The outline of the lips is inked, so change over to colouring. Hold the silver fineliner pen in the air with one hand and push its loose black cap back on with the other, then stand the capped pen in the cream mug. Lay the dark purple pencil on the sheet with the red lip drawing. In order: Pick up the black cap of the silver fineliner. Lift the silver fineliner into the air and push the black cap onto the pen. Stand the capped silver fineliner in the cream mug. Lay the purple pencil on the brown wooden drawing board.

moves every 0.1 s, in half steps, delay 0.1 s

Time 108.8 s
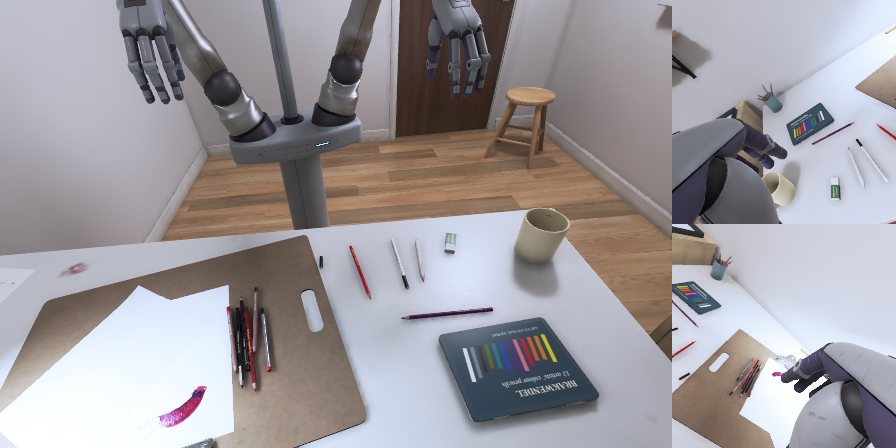C540 R424541411500600500523500403106t516488636i528615637m506616638r482616634 L553555423500600501477499597106t517512636i528385637m506384638r482384634

hold
Rm500498500
Rm500480500r501490502
Rm500458495r504459498
Rm500435476r506431479
Rm500440461r505430459
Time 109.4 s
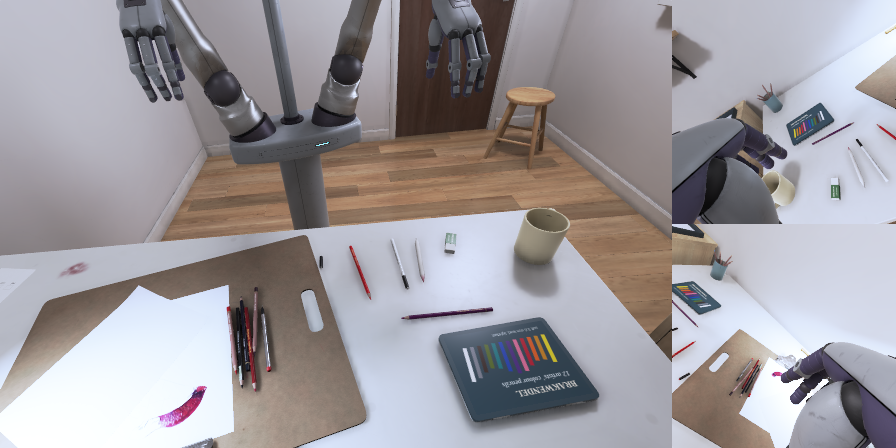C540 R424541411500600500523500403091t516488636i528615637m505575633r486577633 L553555423500600501477499597106t517512636i528385637m506384638r482384634

Rr503457463
Rr501481473
Rr500494486
Rm500499498
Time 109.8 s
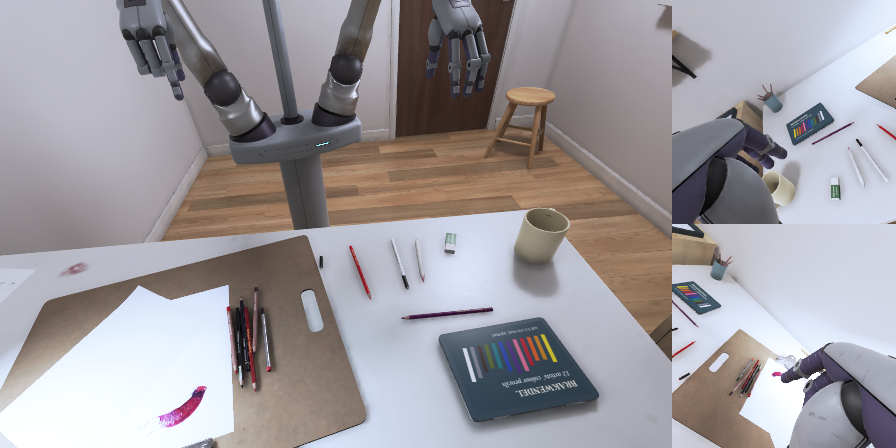C540 R424541411500600500523500403072t517488636i528615637m506537599r489532592 L553555423500600501477499597106t517512636i528385637m505384638r482384634

Lm500501500
Lm500519500r501510502
Lm500542495r504541499
Lm500565476r506569479
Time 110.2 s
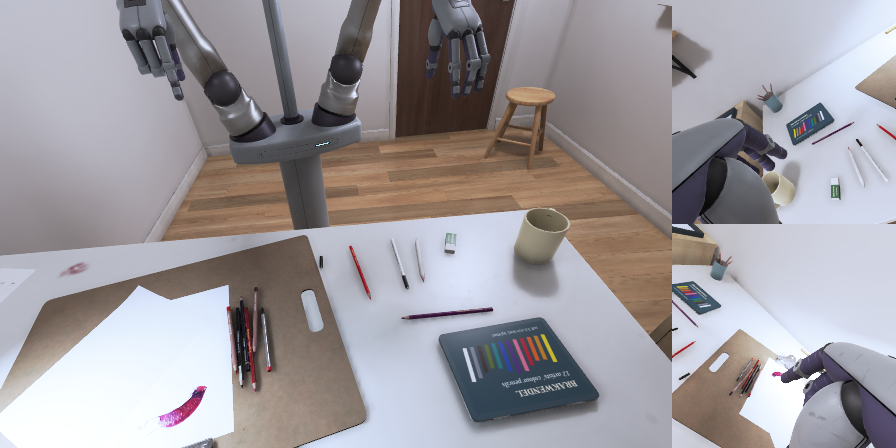C540 R424541411500600500523500403072t517488636i528615637m506537599r489531588 L553555423500600501477499597102t517512636i528385637m506403638r484397636

Li500501500m500561461r505570459
Lr503544463
hold
Lr500505490
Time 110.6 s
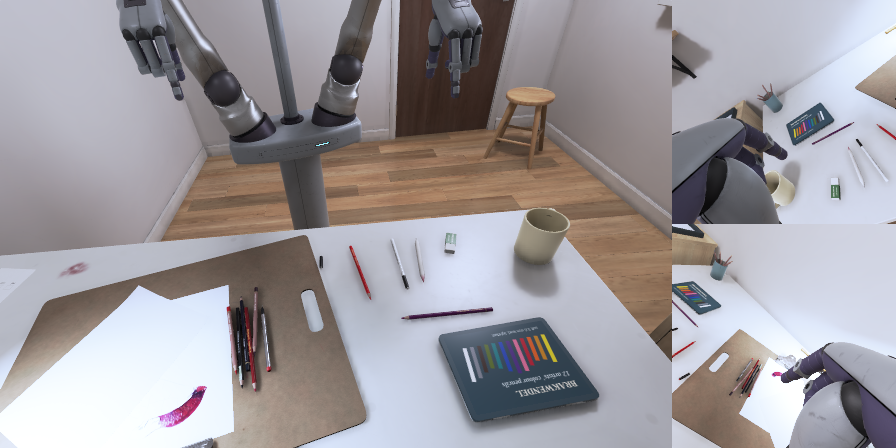C540 R424541411500600500523500403072t517488636i528615637m505537599r489531588 L553555423500600501477499597071t517512636i528386637m506463600r489466597

Ri500499500 Li500501500m500501498r500503491
R505504495500496500500t500506501i499494501 L493506496500504500500t500494501i499509501
R513510487502490502500t500511501i499488501 L484516490498510500500t500489501i499514501
R522520474502482502500t500512501i499486501 L471528481498520498500t500488501i499514501
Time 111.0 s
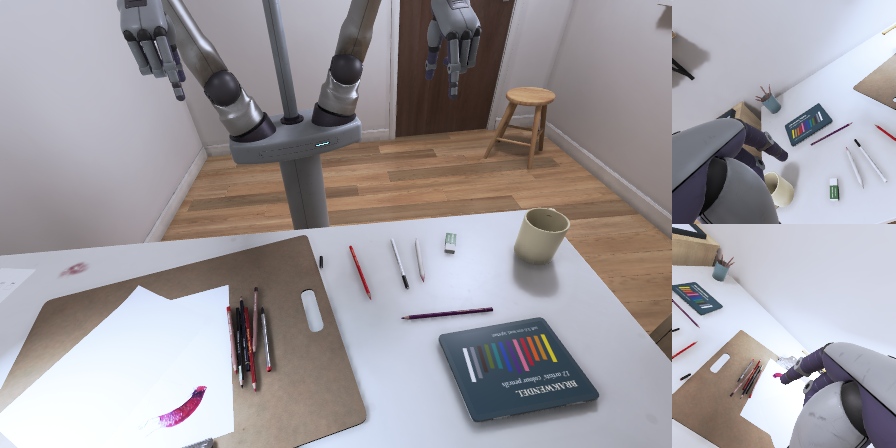C540 R425542410500600500526500403067t517491636i528611638m506537599r489531588 L552556422500600501479499598065t517509636i528391638m505464599r489469589

R531528464501474504500t500512500i499488500 L460538477497526497500t500488500i499512499
R536534459501470504500t500510499i499490498 L453542473497530497500t500490499i499511491
R538534457499470504500t500506500i500496500m500500499r500499499 L453544473497532497500t500490493i499511484
R537536455497470503500t501522499i499480499m500498496r500499496 L451544471497532497500t500489485i499512477
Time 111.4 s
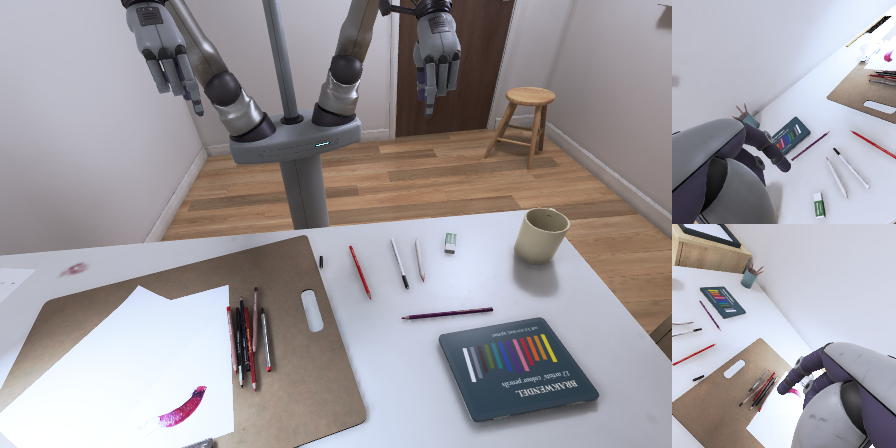C540 R433549401496600501547502412043t517506636i526595638m505537598r489531588 L542566416503600498502502600039t517492636i526410631m505464599r489469589

R537538453496470501500t500503499i500498500m500499500r500499500 L453546471497532497500t500487481i499511483
R538542449494470501500t498499498i500501498m500500501r500500501 L451546471496532499500t500489485i499511491
R538544451492470500500t498491499 L453544471496530499500t500489490i499510498
R536546449491470502500t500495500 L453544471497530497500t500491494i499511499
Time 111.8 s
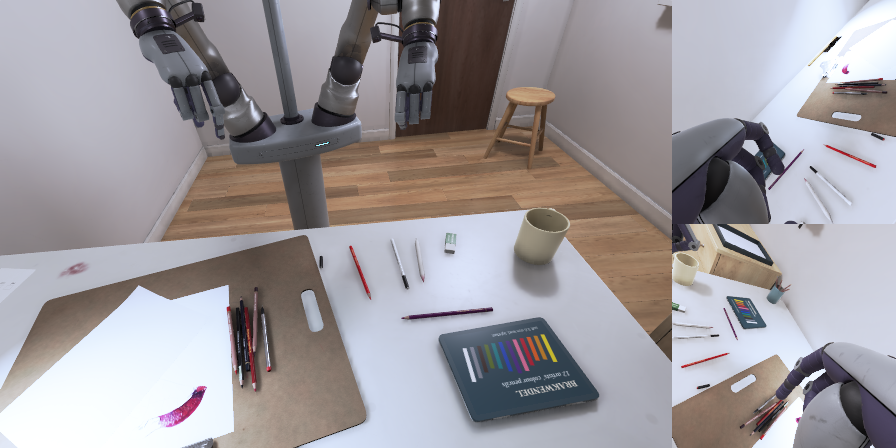C540 R441558390495600496566500424038t516510635i526592637m505536598r489530588 L532576410504600495526504596017t517478616i525424615m506464599r489469589

R537546447489470502500t500498500 L453546471497532497500t500489496i499505499
R535550446488472499500 L453546471497532497500t500499499i500501499
R535552446486474499500 L451546471497532497500t500495498i499506497m500501497r500501497
R533554444484474500500t501500500 L451546471497532497500t500501500i500502501m500499500r500501500
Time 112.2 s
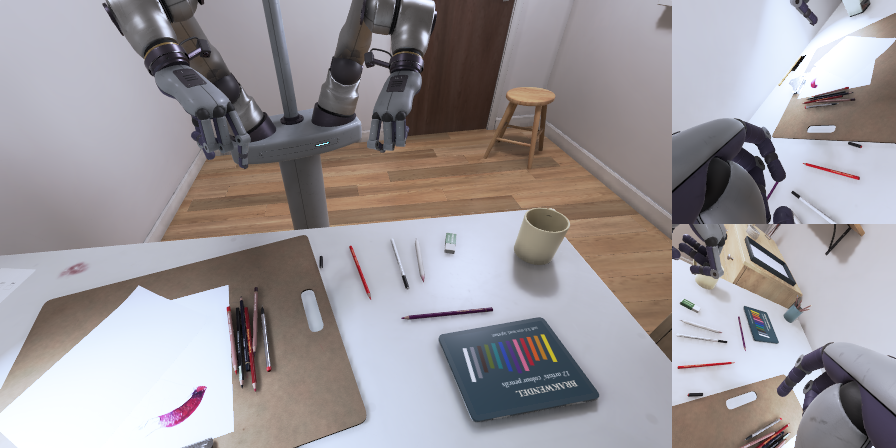C540 R449569378497599486580494440040t516508635i526593636m505536598r489530588 L521586403504600491549505587007t517471613i525430613m505464598r489469588

R531554445482474500500 L453544473497532497500t500497500i500501501m500500501
R531558445479476501500 L453546473497532497500t501497499i500503499m500500501r500501500
R529562443479476501500 L453546471497532497500t501490496i499509494m500502495r500501495
R527560445477478501500 L453546471497532497500t500499500i500501500m500500499r500499500
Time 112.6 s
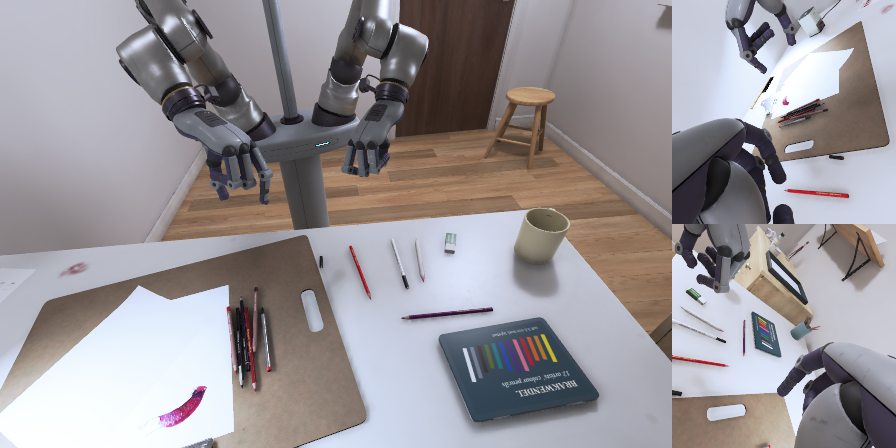C540 R456581365499596471590488458040t517508635i526593636m505536598r489530588 L510596397504599488568506573000t518465612i524435612m506464597r489470587

R525562444477480501500 L453546471497532497500i500496502m500499501
R523564446475480503500 L455544471497532497500r500499503
R521568445475482503500 L453546471496532499500
R518566449472484504500 L453546471496532499500
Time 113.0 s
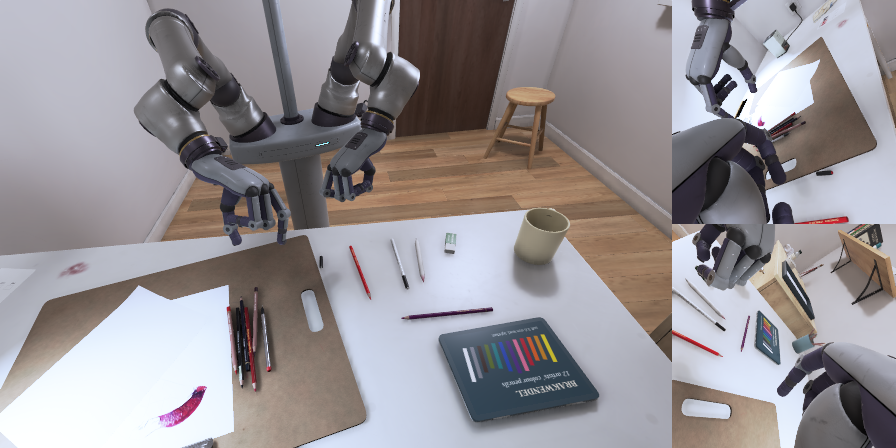C540 R461593353503590457595484472040t517508635i526593636m506536598r489530588 L501604391503599485583506556002t517467613i525432614m506463598r489469588

R515568450472484506500 L453546471497530497500
R511572449474488506500 L453554471497530497500
R509576453476490505500 L455566471497530497500
R509574461481492504500 L468572480498522498500
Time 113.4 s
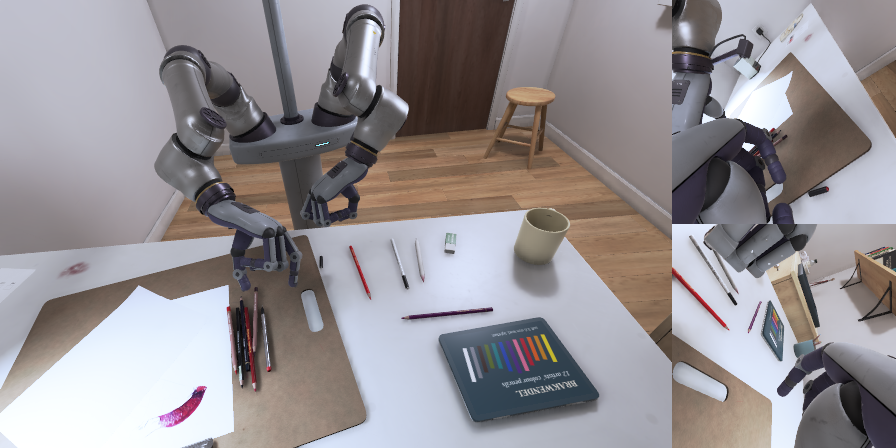C540 R464610340504579439598484486040t517508635i526593636m505536598r489530588 L490617384501598482594505532003t517467613i525432614m505463598r489469588

R505572470487496503500 L482572490498512500500
R506558481 L495562495
R503544486 L498550498500502500500
R501526494 L500530500
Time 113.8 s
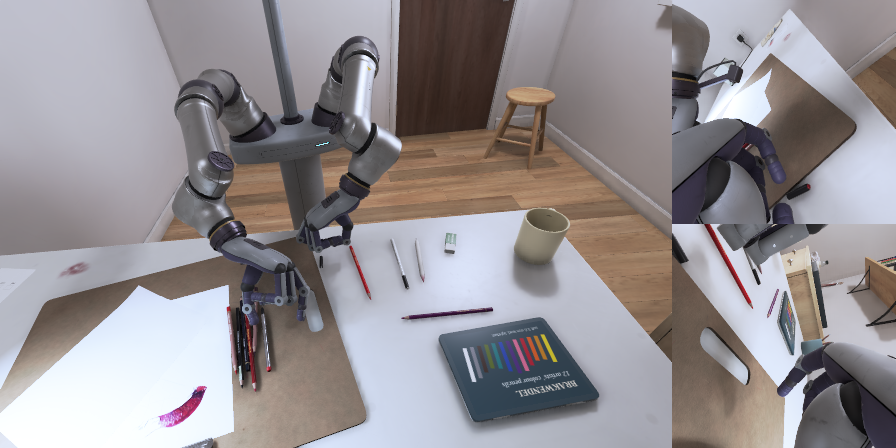C540 R465623335504576435598485489040t517508635i526593636m506536598r489530588 L487631383500598481596505526003t517467613i525432614m505463598r489469588

R500512498 L500512500
hold
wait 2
L500502500
L498506502
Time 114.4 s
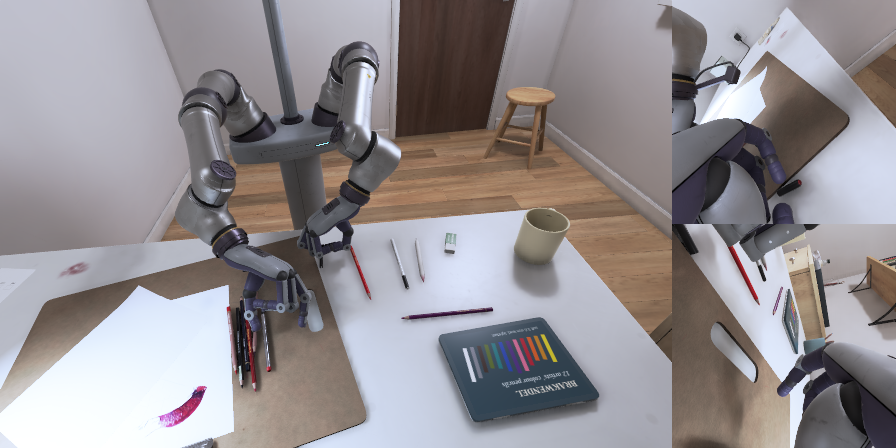C540 R465624335504576435598485489040t517508635i526593636m505536598r489530588 L487633383500598481596505526003t517467613i525432614m505463598r489469588

L496508501500502500500
L494508501
L494510499
L495508495
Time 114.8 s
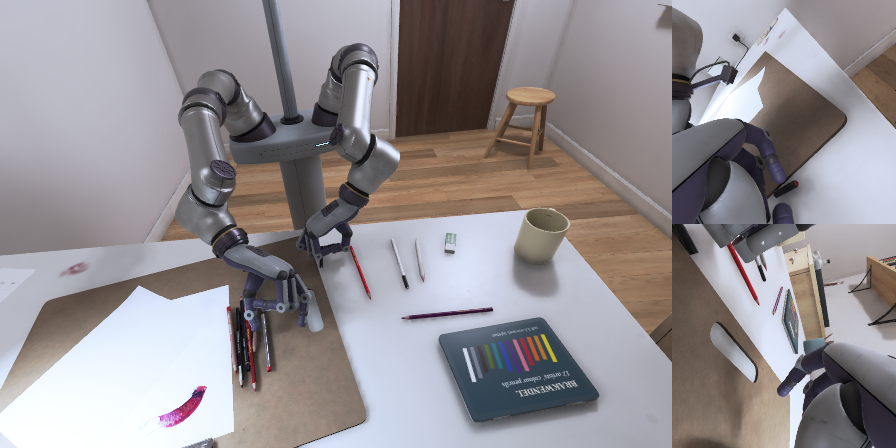C540 R465624335504576435598485489040t517508635i526593636m505536598r489530588 L486634383500598481597505526003t517467613i525432614m506463598r489469588

L495508493
L495508495
L495508495
L495508493
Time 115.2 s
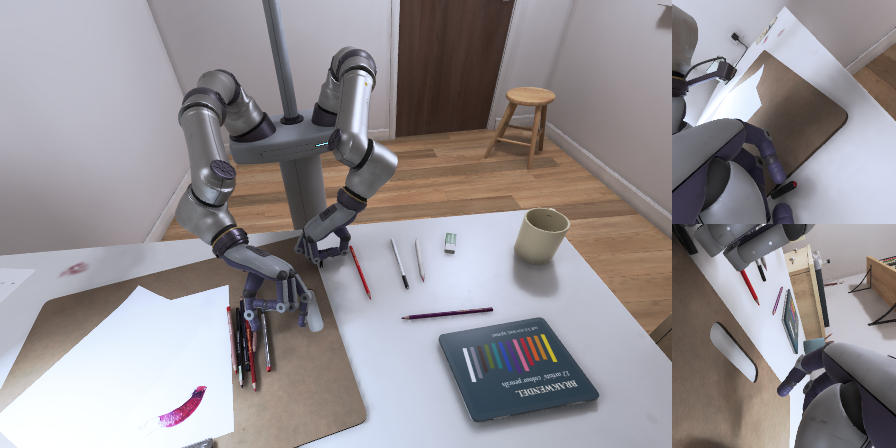C540 R465624335504576435598485489040t517508635i526593636m506536598r489530588 L485636382500598481597505525003t517467613i525432614m506463598r489469588

L495508493
L495508495
L495506495
L495508493
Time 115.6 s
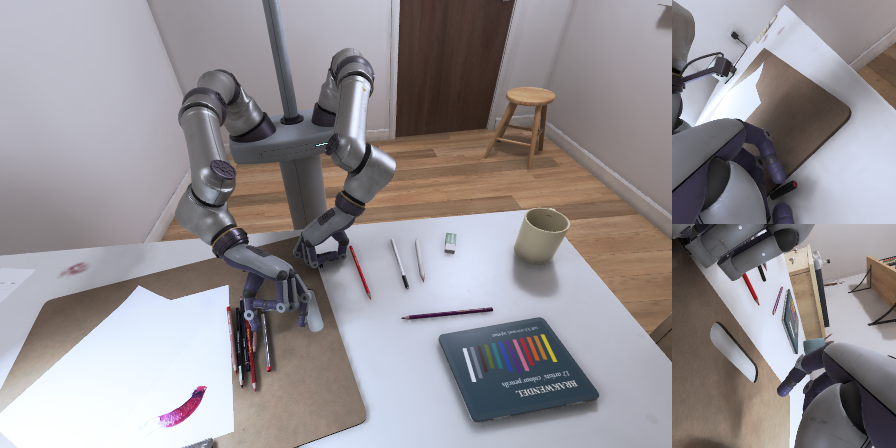C540 R465624335504576435598485489040t517508635i526593636m505536598r489530588 L484638380500598481597505526003t517467613i525432614m506463598r489469588

L502500500
Li500497503
hold
Li500499501
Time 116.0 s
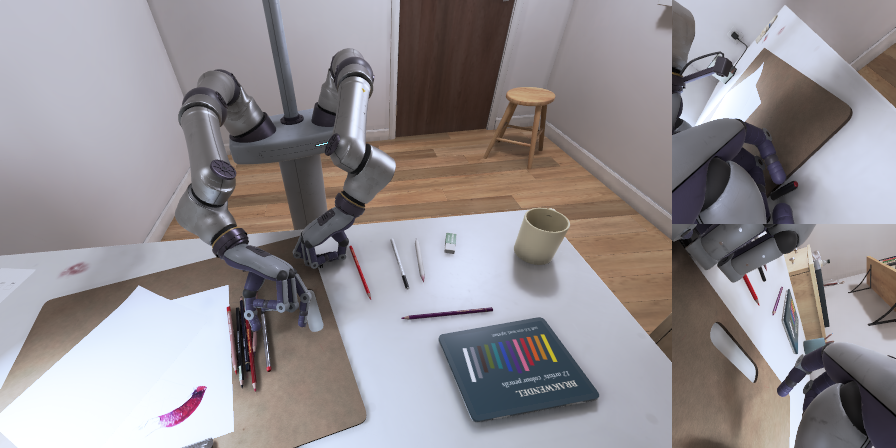C540 R465624335504576435598485489040t517508635i526593636m506536598r489530588 L484638380500598481597505526003t517467613i525432614m506463598r489469588

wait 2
L506502501
L510504500
L512508501i500499501
L508510500
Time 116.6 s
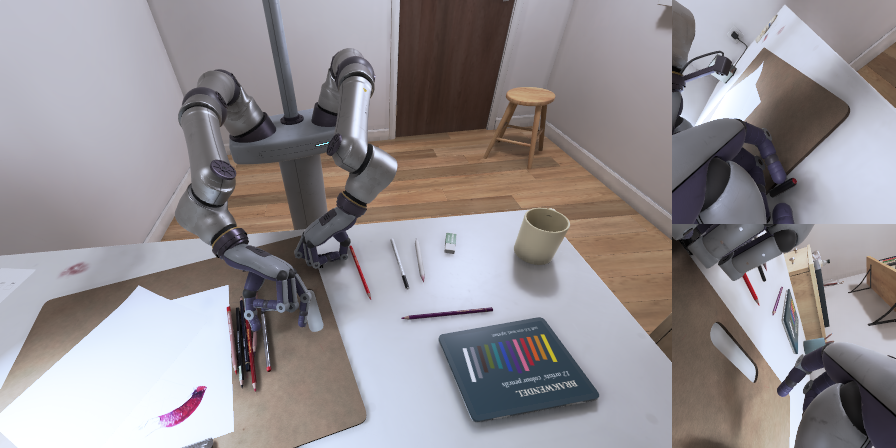C540 R465624335504576435598485489040t517508635i526593636m506536598r489530588 L486638380500598481597505526003t517467613i525431614m505463598r489469588

Li500499501
hold
hold
Lt500499500i500501501
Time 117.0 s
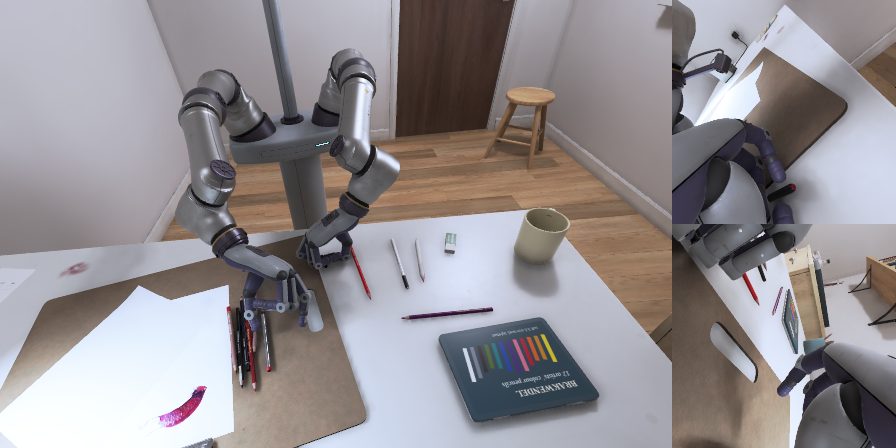C540 R465624335504576435598485489040t517508635i526593636m505536598r489530588 L486638380499598481597506526003t517467613i525431614m506463598r489469588

Lt500495500i500504501
L502504500
Li500504501
Li500504501
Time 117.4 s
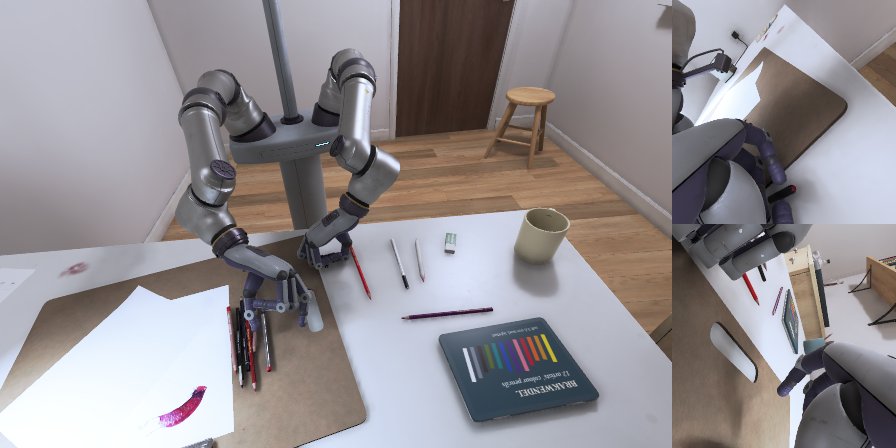C540 R465624335504576435598485489040t517508635i526593636m506536598r489530588 L486638380499598481596505526000t517463613i524434614m506463598r489469588

L502502500t500499500i500504500
Lt500499500i500504501
Lt500497500i500504501
Lt500497500i500504501
